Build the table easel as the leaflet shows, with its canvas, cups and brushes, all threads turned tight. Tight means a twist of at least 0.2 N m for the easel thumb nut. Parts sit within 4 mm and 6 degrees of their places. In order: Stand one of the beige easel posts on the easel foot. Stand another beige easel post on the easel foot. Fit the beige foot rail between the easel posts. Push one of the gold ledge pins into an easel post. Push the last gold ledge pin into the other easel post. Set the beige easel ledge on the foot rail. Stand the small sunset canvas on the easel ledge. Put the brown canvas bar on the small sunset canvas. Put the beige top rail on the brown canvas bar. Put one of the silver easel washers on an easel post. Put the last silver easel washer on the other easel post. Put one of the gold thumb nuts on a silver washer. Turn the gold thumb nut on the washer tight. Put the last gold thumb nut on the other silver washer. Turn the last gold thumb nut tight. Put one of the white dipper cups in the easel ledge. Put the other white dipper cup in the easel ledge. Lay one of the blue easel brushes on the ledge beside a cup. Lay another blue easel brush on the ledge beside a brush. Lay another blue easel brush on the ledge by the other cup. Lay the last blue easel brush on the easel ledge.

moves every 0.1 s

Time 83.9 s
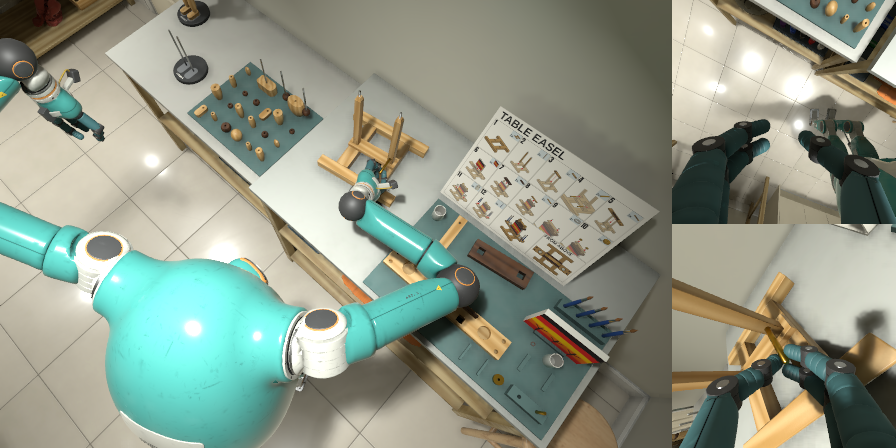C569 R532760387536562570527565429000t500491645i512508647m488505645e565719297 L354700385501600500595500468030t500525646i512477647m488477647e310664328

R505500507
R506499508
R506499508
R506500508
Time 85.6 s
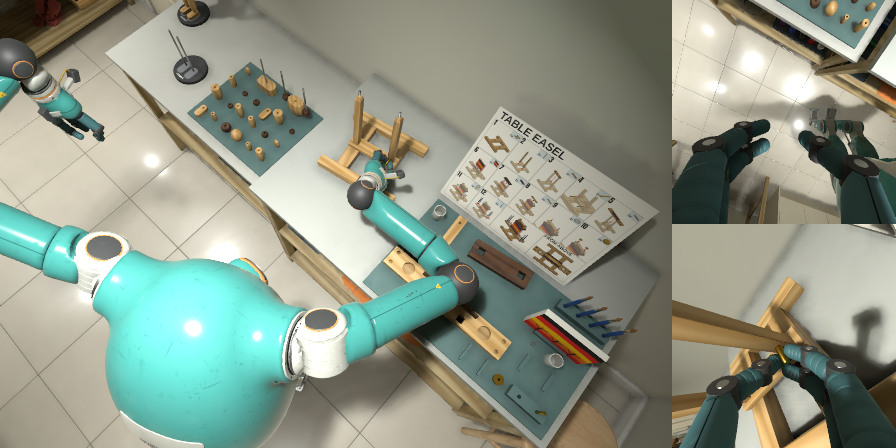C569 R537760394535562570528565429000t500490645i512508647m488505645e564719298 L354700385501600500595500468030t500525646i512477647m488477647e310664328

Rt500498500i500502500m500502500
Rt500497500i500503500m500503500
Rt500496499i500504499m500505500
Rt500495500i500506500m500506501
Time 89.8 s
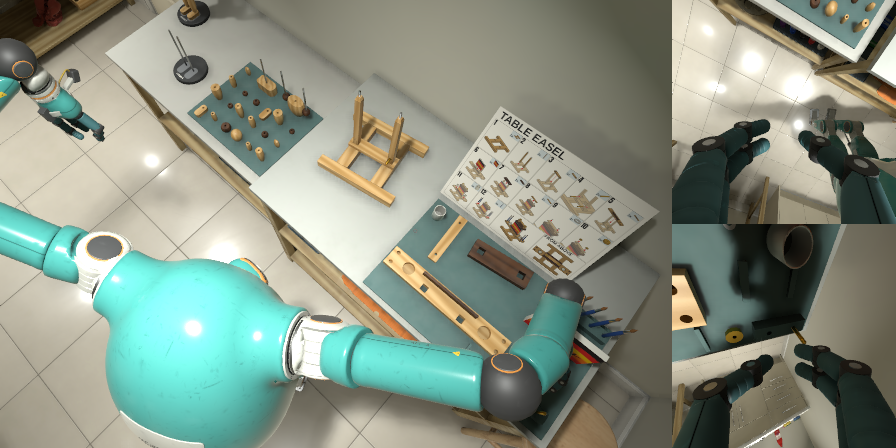C569 R614746245499574433577458452022t500480645i512519646m488519646e564665247 L354700385501600500595499468030t500525646i512477647m488477647e310664327

R514511468494501501500
R507512477497501501500
R503511485499501500500
R500507492
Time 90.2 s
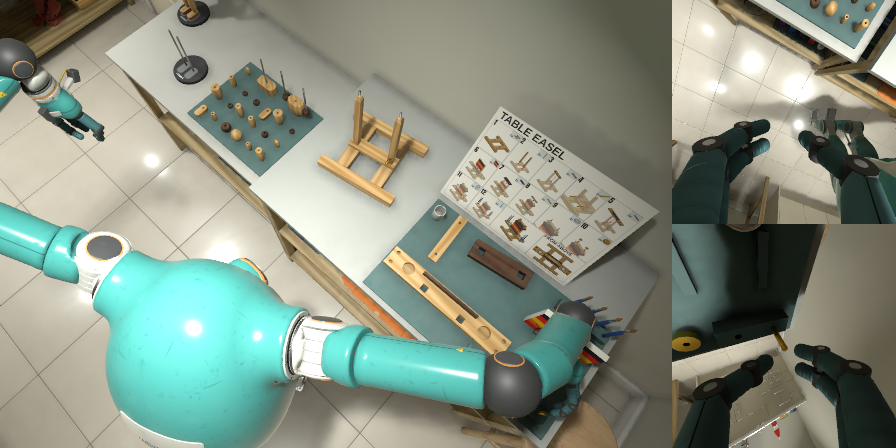C569 R618751235497571429577456453022t500480645i512519646m488519646e566669247 L354700385501600500595500468030t500525646i512477647m488477647e310664327

hold
hold
hold
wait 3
R500505496
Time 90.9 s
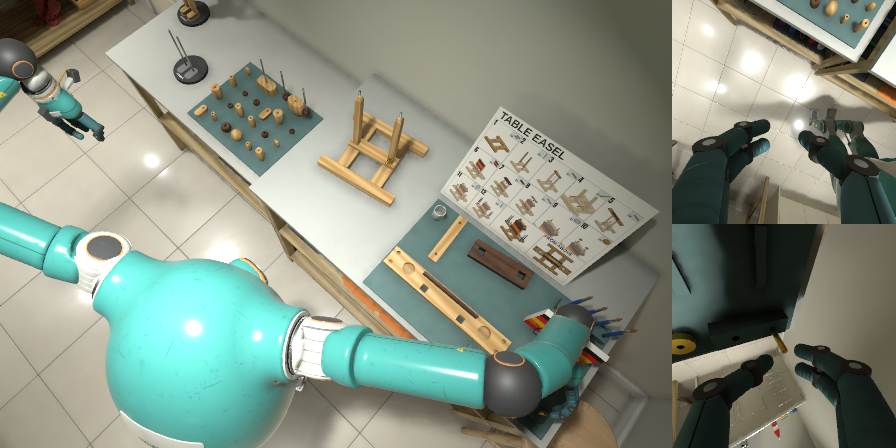C569 R618752234497570429577456453022t500480645i512519646m488519646e566669247 L354700385501600500595500468030t500525646i512477647m488477647e310664328

R499510492
R499512490499499500500
R499510491
R499505495500500500500
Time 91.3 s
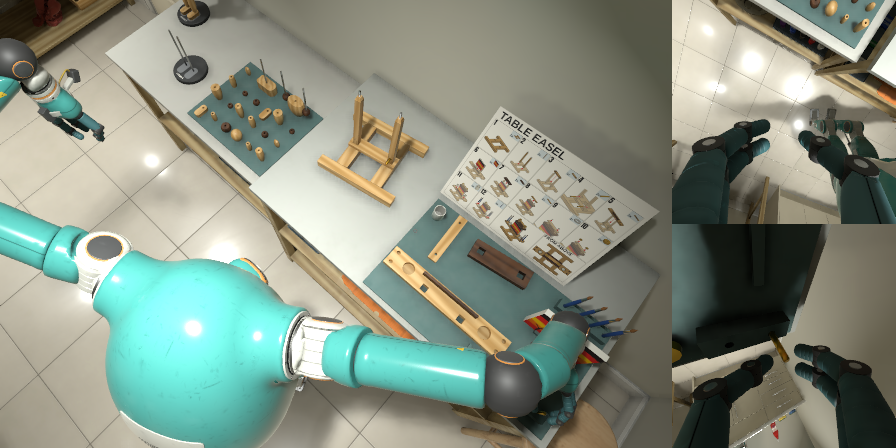C569 R618756230498570428577456454022t500480645i512519646m488519646e566670248 L354700385501600500595500468030t500525646i512477647m488477647e310664328

R500501498
hold
R500500500
Rt500504500i500496500m500496500
Rt500505500
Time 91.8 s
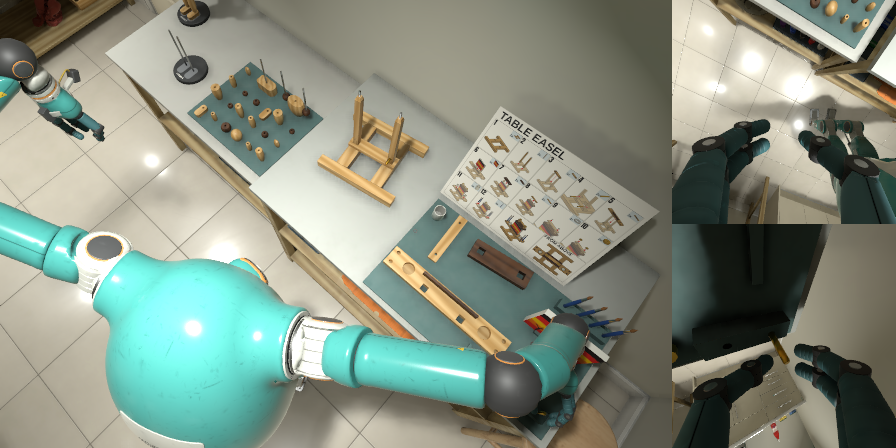C569 R618756230498570429577456454021t500480645i512519646m488519646e566670248 L354700385501600500595500468030t500525646i512477647m488477647e310664328

Ri500496500m500496500
Rt500505500i500495500m500495500
Rt500505500
Ri500495500m500496500
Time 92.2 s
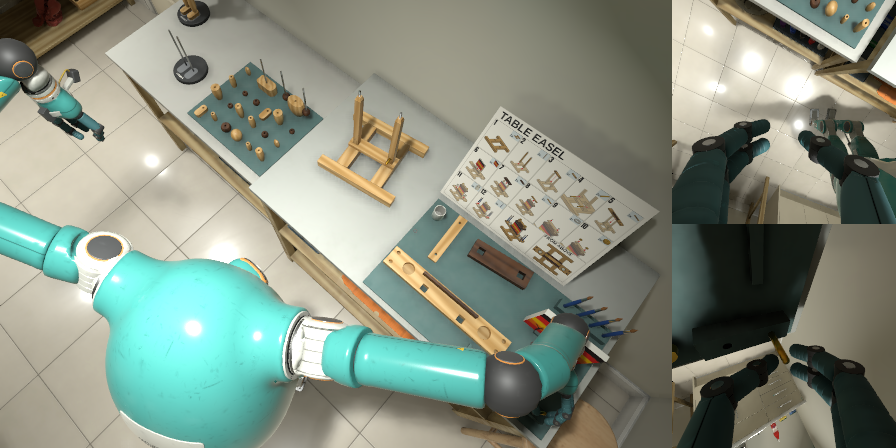C569 R618756230498570429577456454010t500487645i512513646m488513646e566670247 L354700385501600500595500468030t500525646i512477647m488477647e310664328

Rt500505500i500495500m500495500
Rt500505500i500495500
Ri500495500m500495500
Rt500499500i500500499m500495500
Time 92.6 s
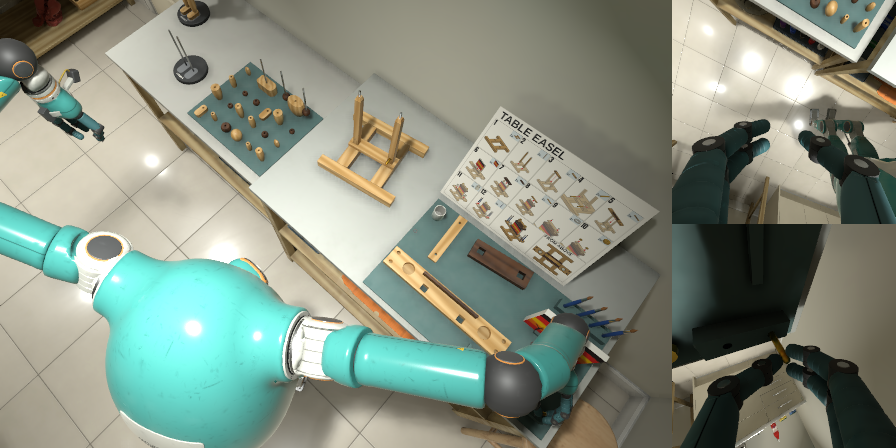C569 R618756230498570429577456454001t500491646i512510647m488509647e566670247 L354700385501600500595500468030t500525646i512477647m488477647e310664328

Ri500500499m500495500
Rt500504498i500496498m500499499
Rt500509497i500494498m500498498
Rt500511496i500492498m500497498
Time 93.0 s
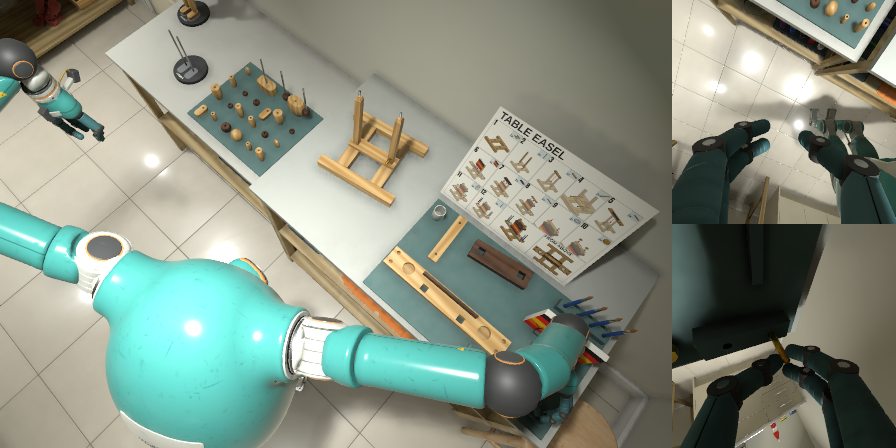C569 R618756230498570429577456454000t500491645i512510646m488505646e566670247 L354700385501600500595500468030t500525646i512477647m488477647e310664328

Rm500497498
Rt500507497i500491497
Ri500490496
hold
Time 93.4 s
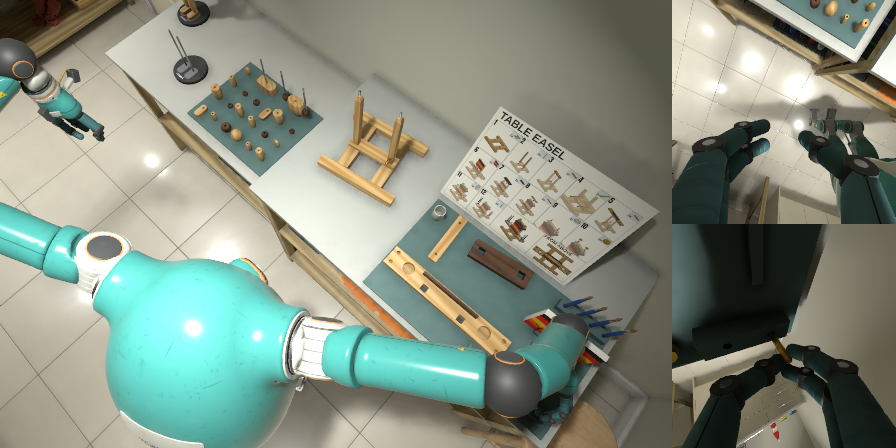C569 R618756230498570429577456454000t500493645i512510647m488503644e566670247 L354700385501600500595500468030t500525646i512477647m488477647e310664328

hold
R500491500
R500483501
R497482503501500500500
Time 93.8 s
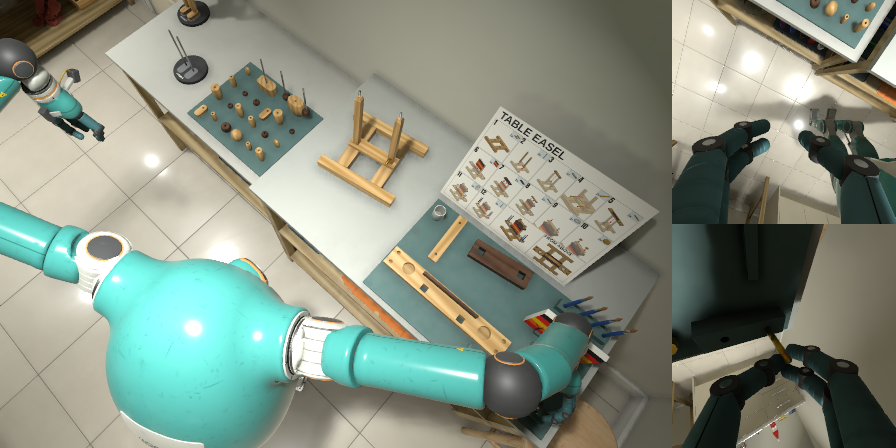C569 R618754230498570429577456454000t500493645i512510647m488503644e565668247 L354700385501600500595500468030t500525646i512477647m488477647e310664328

R492486507502500500500e493489494
R485490515503500502500
R477493523504500504500
R469493531504500506500
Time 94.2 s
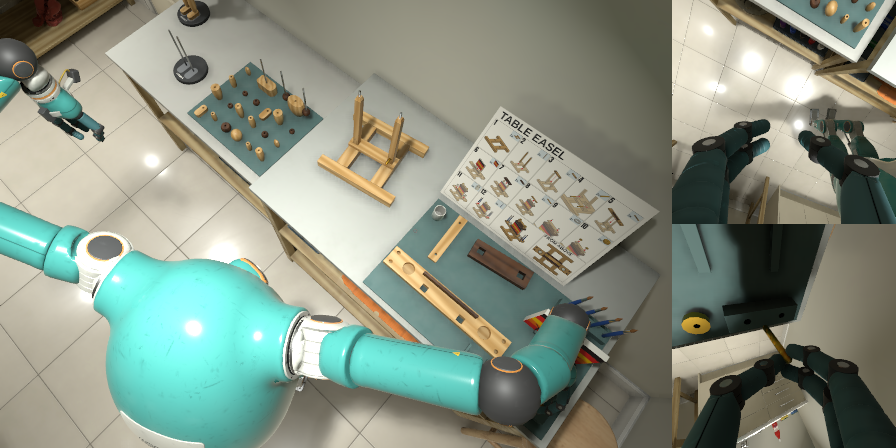C569 R613748235496573431578459453000t500493645i512510647m488503644e562663245 L354700384501600500595500468030t500525646i512477647m488477647e310664328

R464494537504500507500
R462496540504500507500
R463497540504501507500
R463497540504501507500
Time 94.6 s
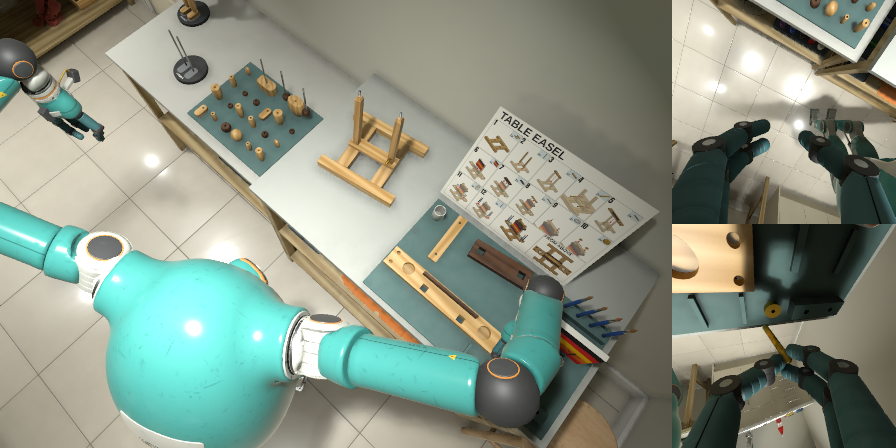C569 R596746253489576436582471450000t500493645i512510647m488503644e561661245 L354700385501600500595500468030t500525646i512477647m488477647e310664328

R463498541504501507500
R464498542504502506500
R464499542505502505500
R465499542505502505500
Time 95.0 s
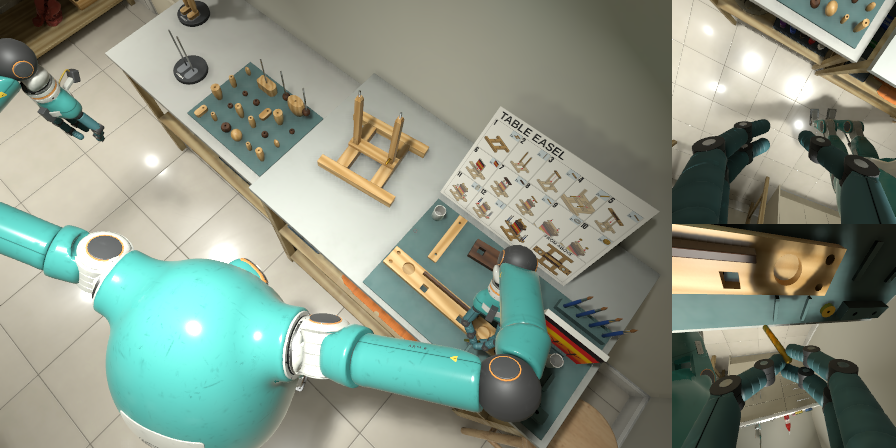C569 R581746269482579441583480448000t500493645i512510647m488503644e563664247 L354700385500600500595500468030t500525646i512477647m488477647e310664328

R465499542505503504500
R465499543506503503500
R465499543506503503500
R466499543506504502500
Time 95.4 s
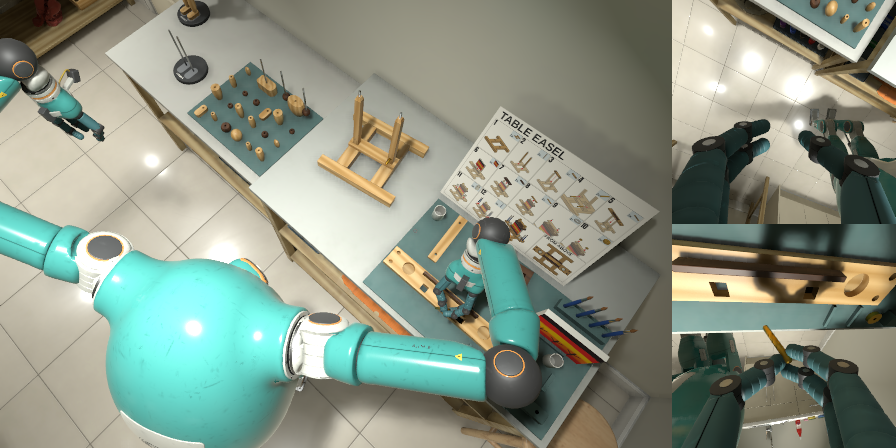C569 R564746290475582449582490443000t500493645i512510647m488503644e568672251 L354700385501600500595500468030t500525646i512477647m488477647e310664328

R466499543507505501500
R466500543508505500500
R466500543508505498500e508523523
R466500544508506497500i500489496e506521528
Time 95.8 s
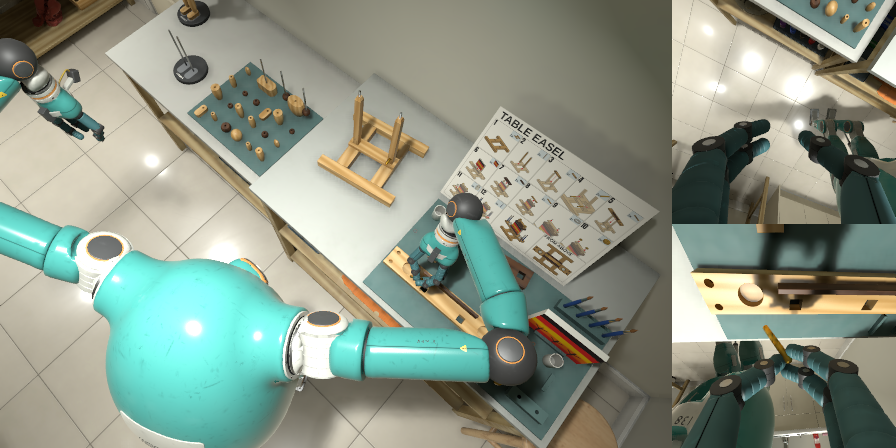C569 R549746309472587460577496437000t500493645i512510647m488503644e572683260 L354700384500600500595500468030t500525646i512477647m488477647e310664328

R466500545509506496500e505522529
R466502544510507495500
R467501544510508493500
R467502544511508491500
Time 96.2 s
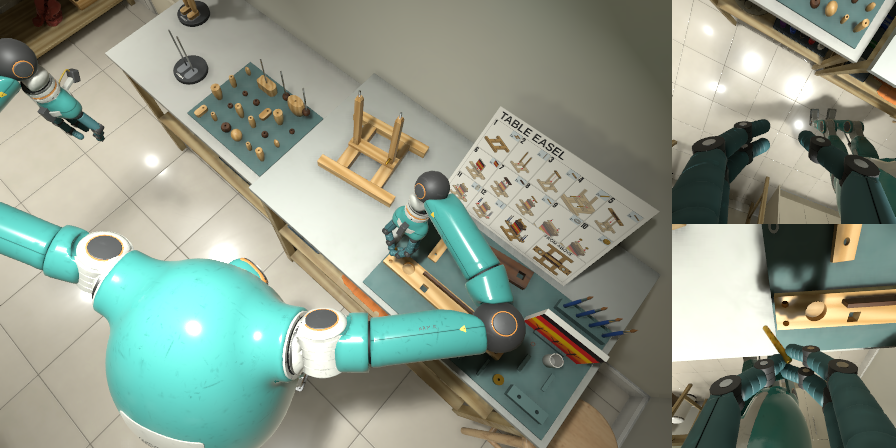C569 R537747326475593473571499430000t500493645i512510647m488503644e573693274 L354700385500600500595500468030t500525646i512477647m488477647e310664328

R467503545512508489500
R467504545513508487500
R467505544514508486500
R467507544515509484500
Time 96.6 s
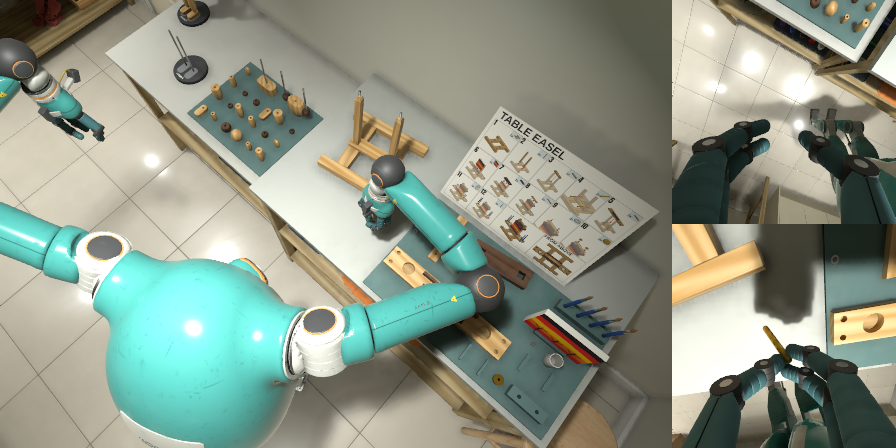C569 R521749349493600494562500421000t500493645i512510647m488503644e569701294 L354700385500600500595500468030t500525646i512477647m488477647e310664328

R468508545516509483500
R468509546518508481500e469508554
R469511545519508479500e463498554
R471512546519507478500e457491553
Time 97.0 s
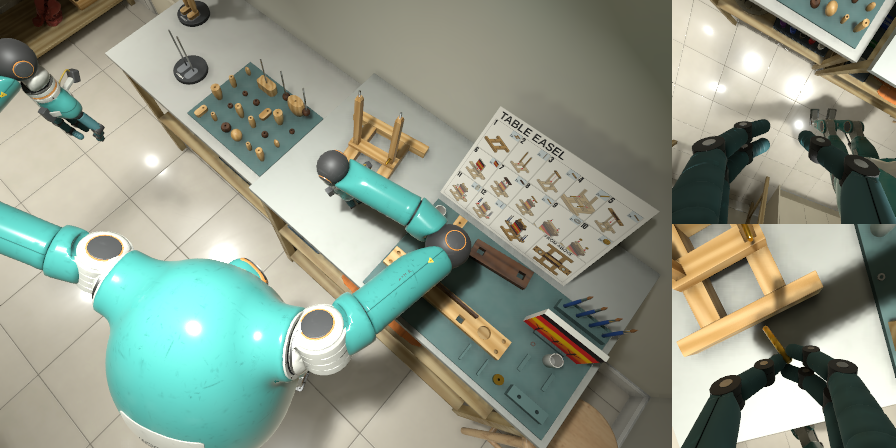C569 R510753367518597515553503415000t500493645i512510647m488503644e556704317 L354700385500600500595500468030t500525646i512477647m488477647e310664328

R474514547520506478500e454486549
R481514546520505480500e455489540
R490512543518503483500e461499529
R500509539514502489500
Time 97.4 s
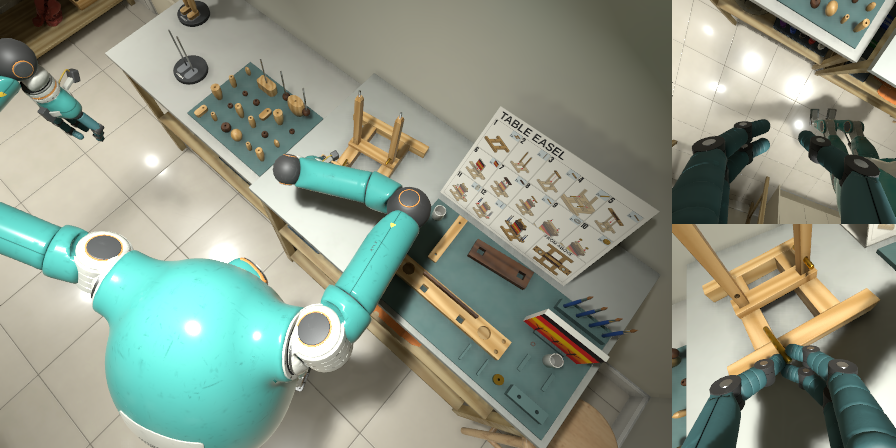C569 R500758390550577539548513413000t500493645i512510647m488503644e536700335 L354700385500600500595500468030t500525646i512477647m488477647e310664328

R508507533511502494500
R512503526506501497500t500506498i500489495
R511502517502500499500
R506500508
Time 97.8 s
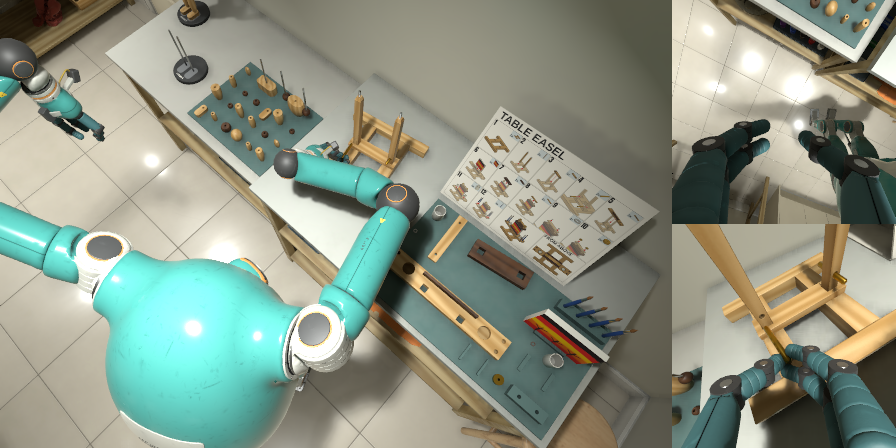C569 R504760401556569546548518414000t500493645i512510647m488503644e532702337 L354700385500600500595500468030t500525646i512477647m488477647e310664328

R503500502
hold
hold
hold
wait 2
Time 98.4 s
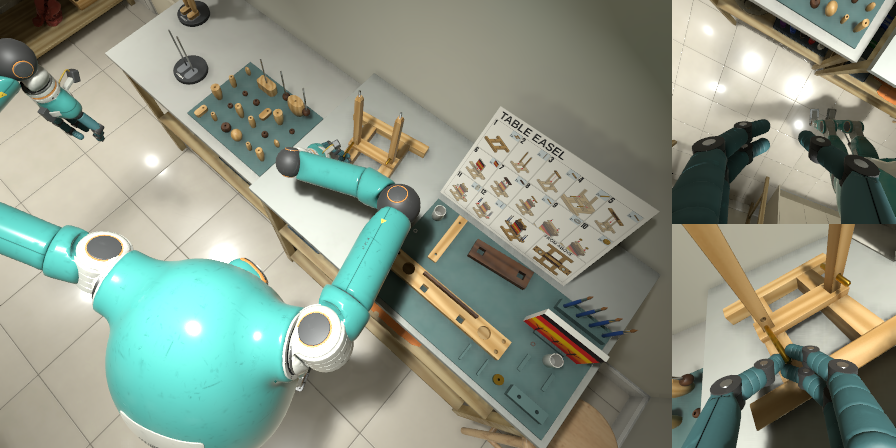C569 R505760402556569546548519414000t500493646i512509647m488503644e533702337 L354700385501600500595500468030t500525646i512477647m488477647e310664328

R500500502502502499500
R500500503504504498500
R500500503504504497500e491499505
R501500503503504497500
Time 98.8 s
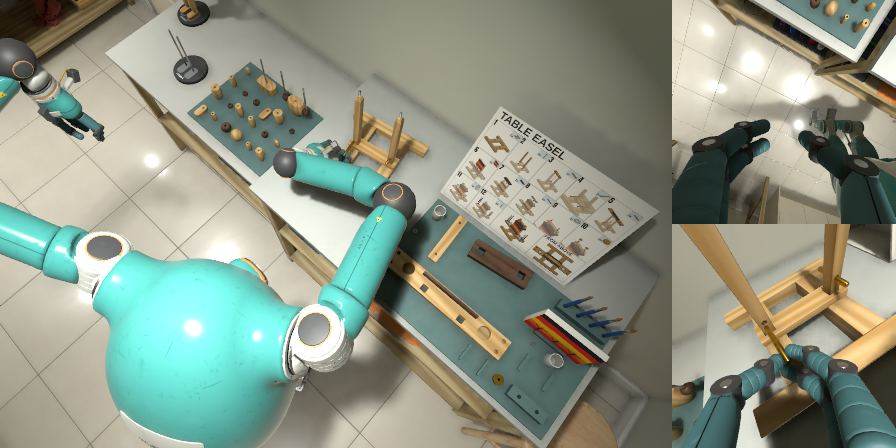C569 R505760403559566546545521413000t500493646i512509647m488503644e531702338 L354700385501600500595500468030t500525646i512477647m488477647e310664328

R501499503502503498500e494493504
R501500503
R502500503
R502500502
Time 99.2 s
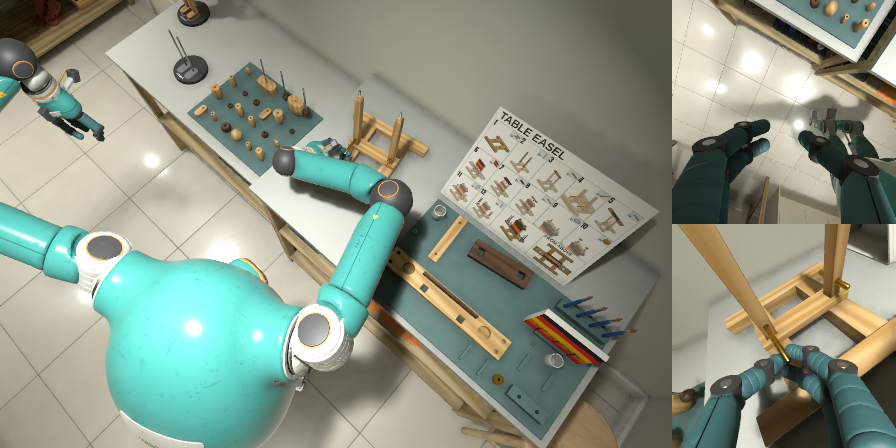C569 R506760404562564546543522412000t500493646i512509647m488503644e529700339 L354700385501600500595500468030t500525646i512477647m488477647e310664328

R501500502
R501500502
hold
hold
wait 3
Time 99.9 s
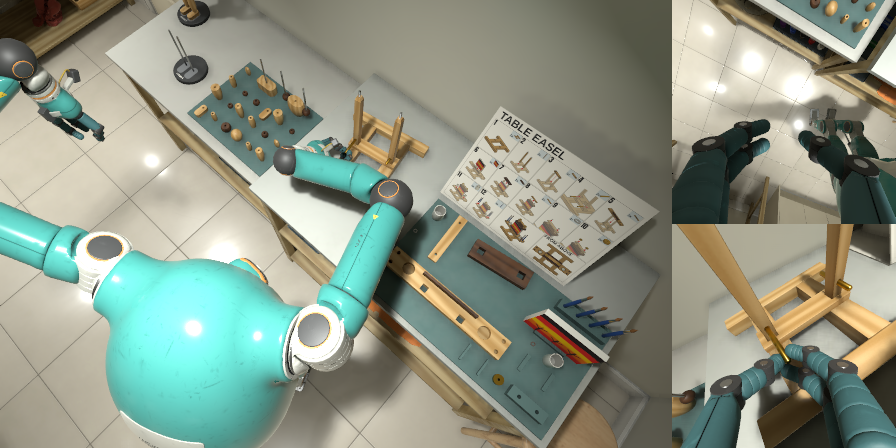C569 R506760405562564546543522412000t500493646i512509647m488503644e529700339 L354700385501600500595500468030t500525646i512477647m488477647e310664328

R502500504
R505499507501500500500
R505499508
R505500508
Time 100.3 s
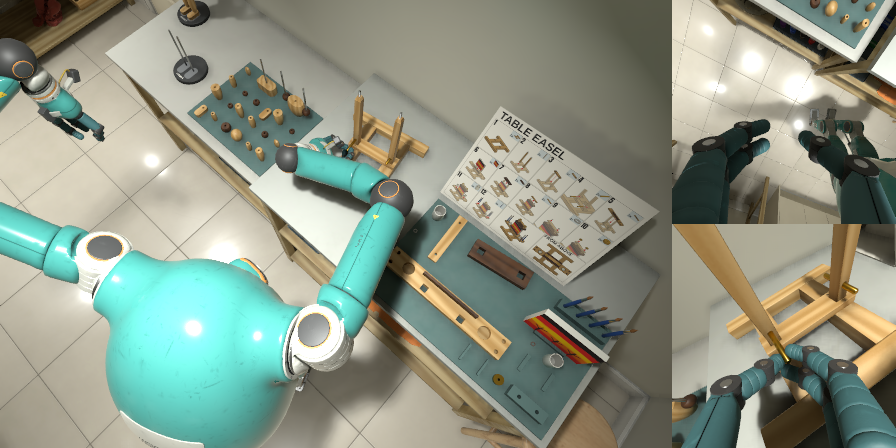C569 R508760407562564546543522412000t500493646i512509647m488503644e529700339 L354700385501600500595500468030t500525646i512477647m488477647e310664328

R505500508
R506500508
R506500508
R505500508500499500500
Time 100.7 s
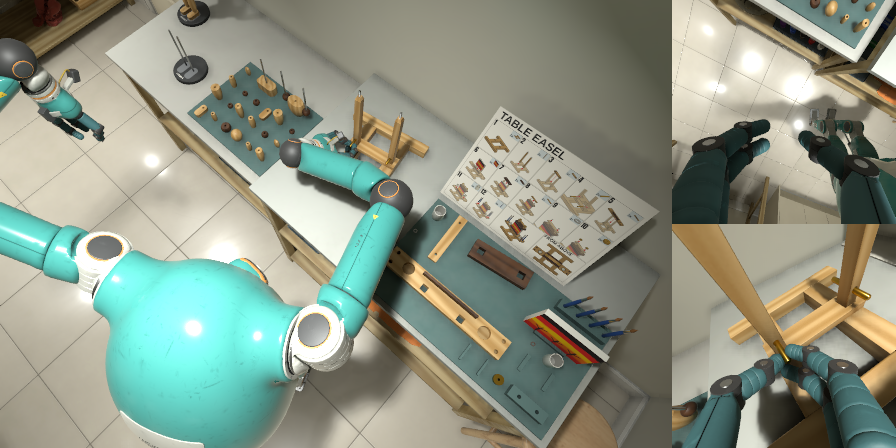C569 R511760410562564546543522412000t500493646i512509647m488503644e529700339 L354700385501600500595500468030t500525646i512477647m488477647e310664328

R502500505
hold
hold
Rt500505498i500492497
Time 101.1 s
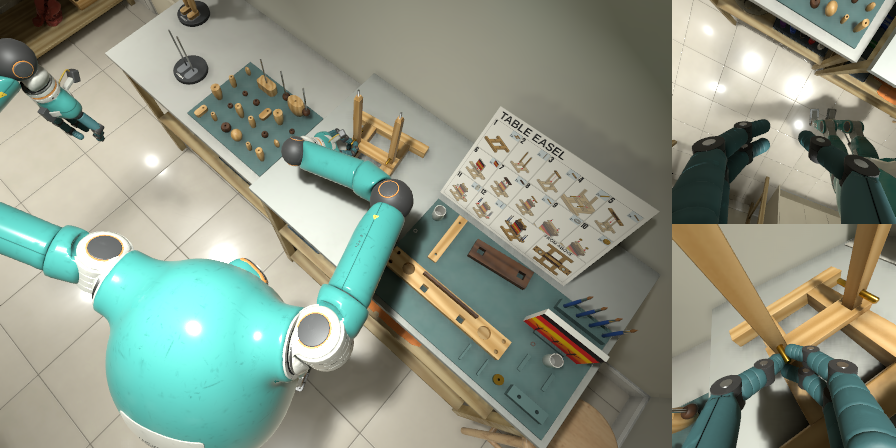C569 R511760412561564547543522413000t500493646i512509647m488503644e529700339 L354700385501600500595500468030t500525646i512477647m488477647e310664328

Rt500502499i500497499m500499500
Rt500499500i500501500m500501500
Rt500498500i500502500m500503500
Rt500497500i500503500m500504500
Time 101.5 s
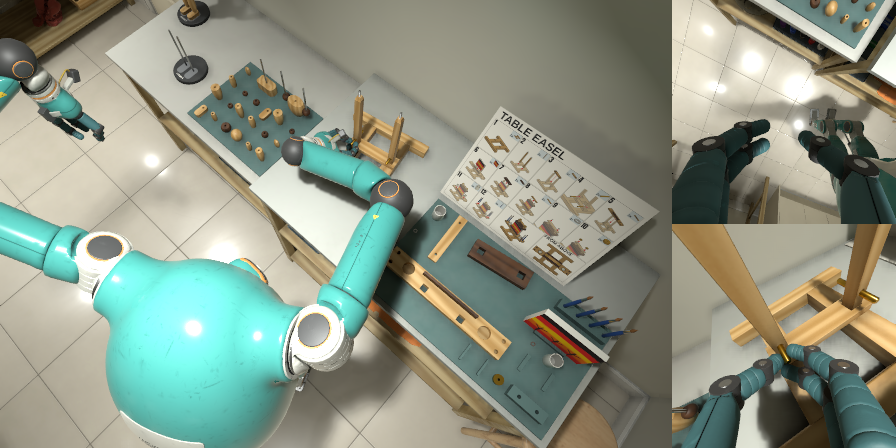C569 R511760412561564547544522413000t500491646i512511647m488504644e529700339 L354700385501600500595500468030t500525646i512477647m488477647e310664328

Rt500496499i500504499m500505500
Rt500493499i500505499m500507501
Rt500495500i500502500m500506502
Rm500505502
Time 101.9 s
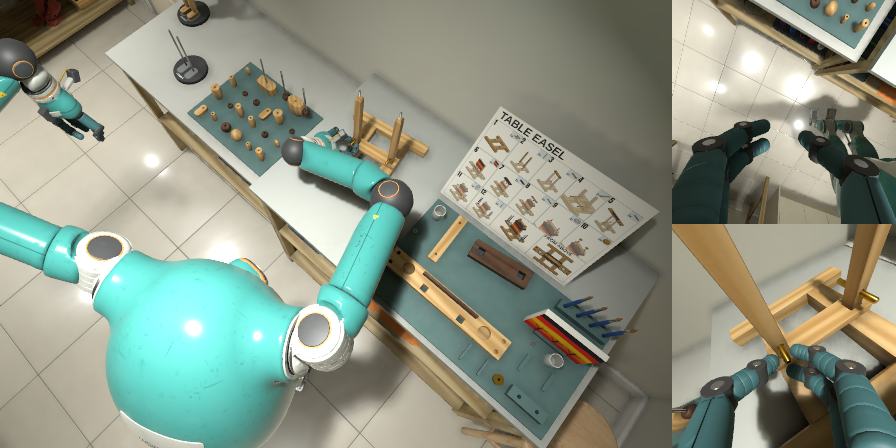C569 R511760412561564547544522413010t500485645i512515647m488511645e529700339 L354700385501600500595500468030t500525646i512477647m488477647e310664328

Ri500499500m500504501
hold
hold
R496498492t500496500i500504500m500505501e500495500
R492496485499500500500
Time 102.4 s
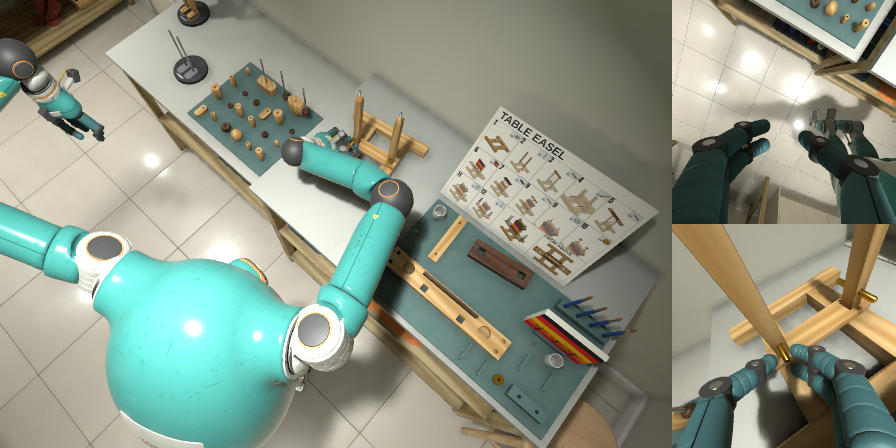C569 R510760411561564547544522413014t500484646i512515647m488515646e529700339 L354700385501600500595500468030t500525646i512477647m488477647e310664328

R493494484496498500500t500496500
R497495485491495500500m500502500
R506495481483490502500
R513496475476486504500
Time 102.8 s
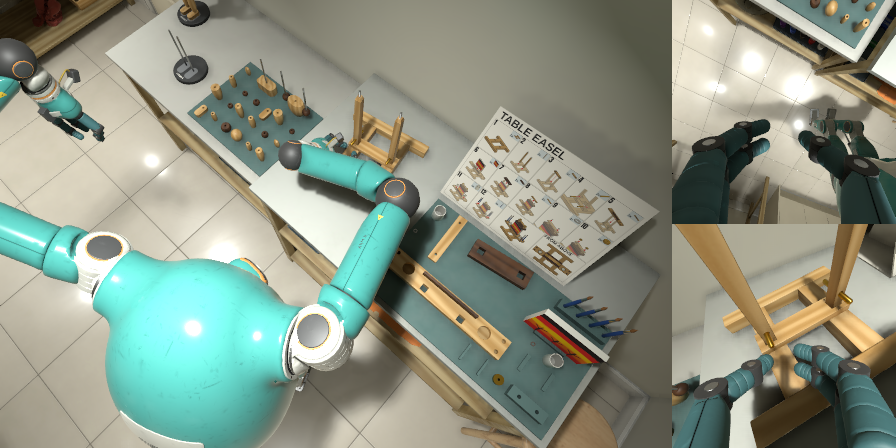C569 R509758403557571542550511414021t500480646i512519647m488518647e533696337 L354700385501600500595499468030t500525646i512477647m488477647e310664328

R518496468473482506500
R520496464472479507500
R521496462473477509500
R522497461473474510500
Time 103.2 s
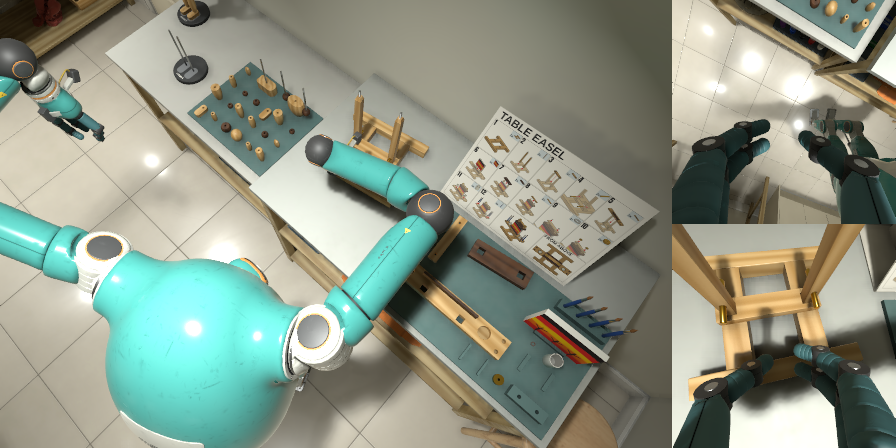C569 R517756388537590525574487434022t500480646i512519647m488519647e548689325 L354700385501600500595499468030t500525646i512477647m488477647e310664327

R522498459475471510500
R522498458477469510500
R523498456479466511500
R524498455482462511500
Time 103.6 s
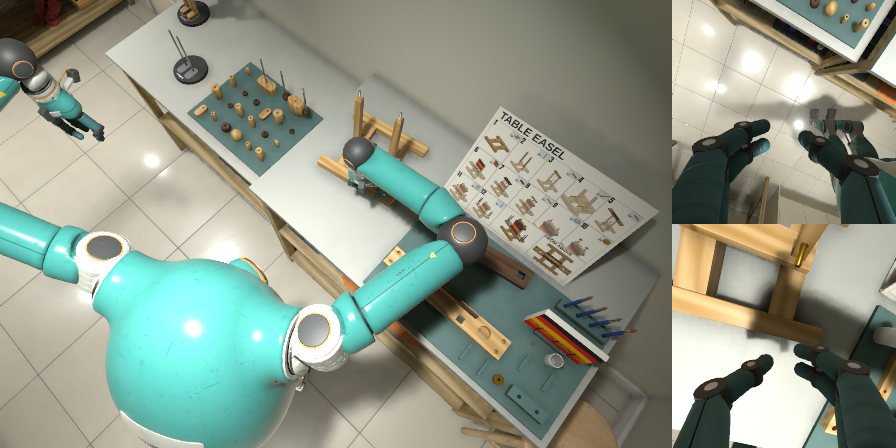C569 R525755369515599504597486480022t500480646i512519647m488519647e561685309 L354700385501600500595499468030t500525646i512477647m488477647e310664327

R525499453488458510500
R525500453493455508500
R524501459497455505500
R520502466500458503500
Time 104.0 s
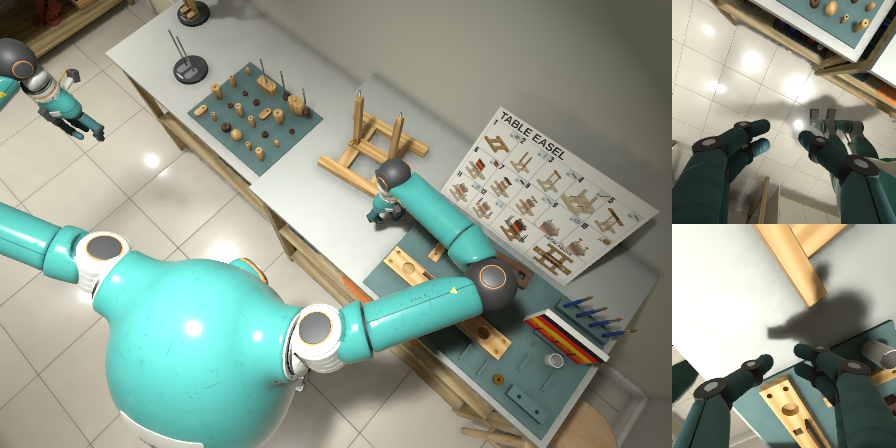C569 R534755351503600498593498536022t500480646i512519647m488519647e570683287 L354700385501600500595499468030t500525646i512477647m488477647e310664327

R513501479501467502500
R507501490501477502500e501494484
R503501497500488501500
hold
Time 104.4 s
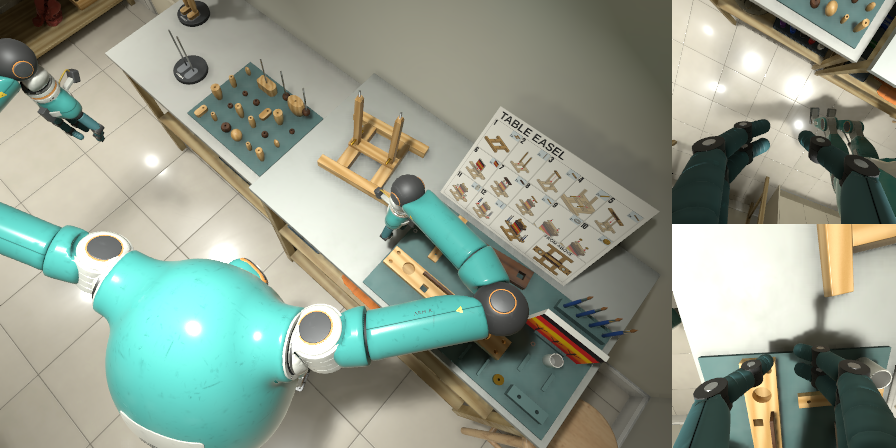C569 R539755343500600501569499572022t500480646i512519647m488519647e571681278 L354700385501600500595500468030t500525646i512477647m488477647e310664328

hold
B501499500
B509496500
B521492499
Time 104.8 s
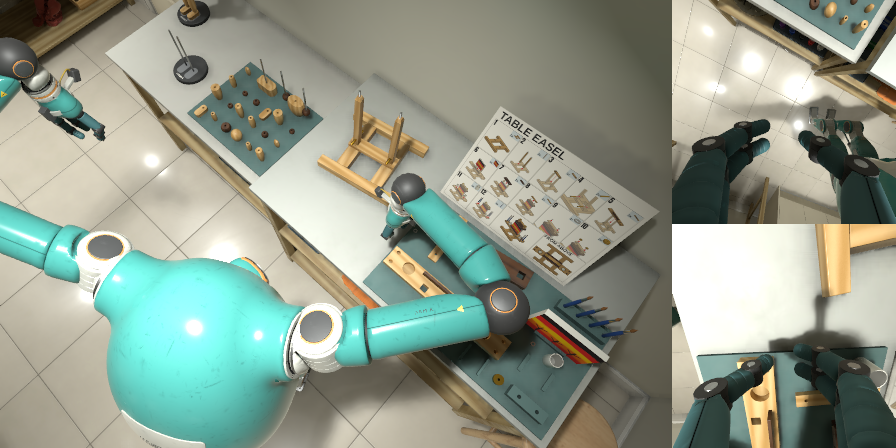C569 R541755344501600501569499572022t500480646i512519647m488519647e572681279 L355700386501600501595499468030t500525646i512477647m488477647e311664329

B530488498
B530488499
B518493500
hold
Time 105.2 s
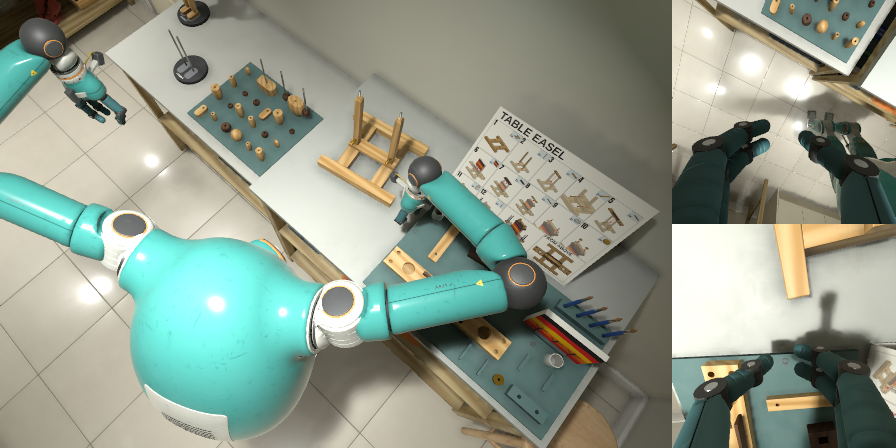C569 R549756354500600500569500572022t500480646i512519647m488519647e580681288 L364701396500600500595500467030t500525646i512477647m488477647e319664338

hold
hold
hold
hold
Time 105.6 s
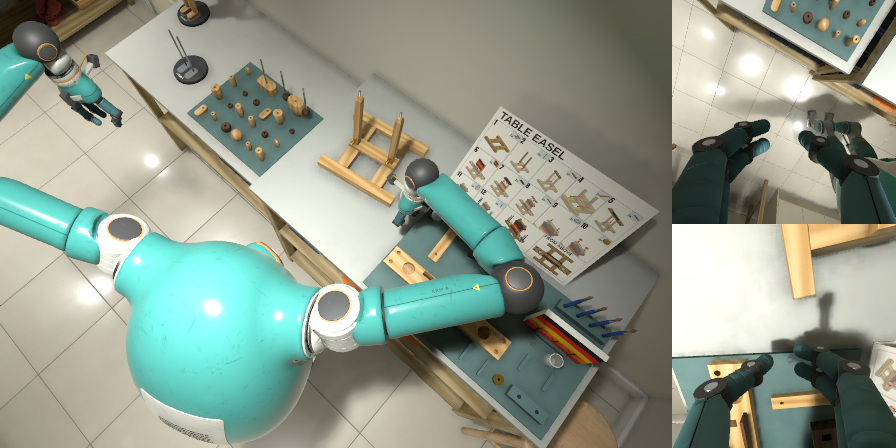C569 R548755353500600500569500572022t500480646i512519647m488519647e580681288 L363700395500600500595500468030t500525646i512477647m488477647e319664337

hold
hold
R505500490
R511501480500500501500
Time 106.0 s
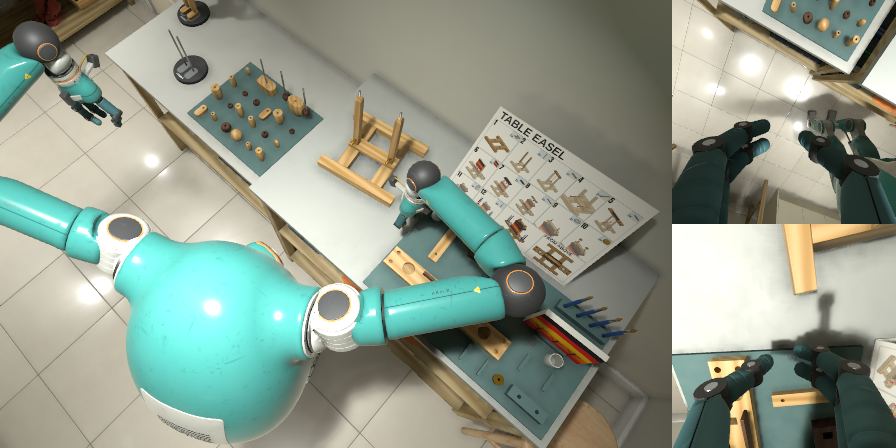C569 R549755350500600500569500572022t500480646i512519647m488519647e580681286 L362700395501600500595499467030t500525646i512477647m488477647e319664338

R517501468
R520500460500500502500
R522500455
R522499454
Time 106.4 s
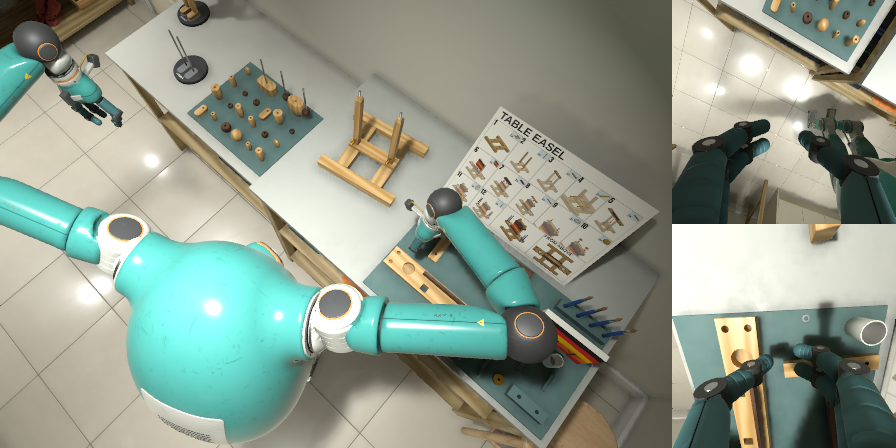C569 R558755332498600501569501572022t500480646i512519647m488519647e579676267 L363700394501600500595499467030t500525646i512477647m488477647e319664338

R522498455
R523497455500500499500
R522496454e477486453
R521495456499500499500e476489457
